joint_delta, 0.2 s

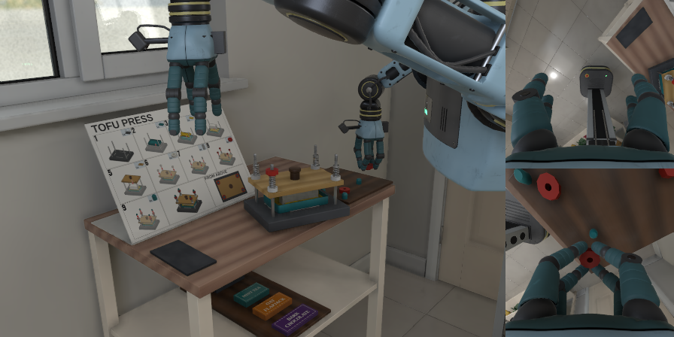R joints 61 133 -100 119 -87 53 -123, 149 -555 69, 0 0 -100, 28 -96 0, 4, tips 19 -10 131, 19 10 131, -19 10 131, -19 -9 131. L joints 118 24 -98 80 -65 98 -34, 495 86 347, 0 0 -100, 0 -100 0, 112, tips 19 66 131, 19 -66 131, -19 -66 131, -19 66 131. Torso joints 688. Base. Camera 335 778 489, 11 -95 -31, -99 -10 -3

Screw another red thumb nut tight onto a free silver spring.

R497511590568508571458496t500504499i500494498m500494498r500504498 B500500500
